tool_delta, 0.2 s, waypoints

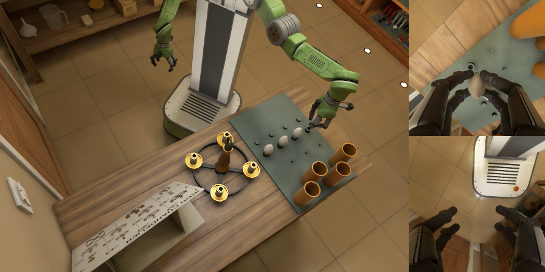R -105 1327 1140, -1 100 0, 92 1 -39, 70, tips 18 -43 147, 18 43 147, -18 43 147, -18 -43 147. L 531 1055 657, 0 100 0, -13 0 -99, 10, tips 19 12 146, 18 -13 146, -18 -13 146, -18 13 146. Base. Camera 2029, 7 88 48, 100 -8 0

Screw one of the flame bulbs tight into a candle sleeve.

R500500500500500500501t500500500i500500500m500500500r500500500 L483540473500499483490t500494497i500510496m500509496r500491496 B500500500
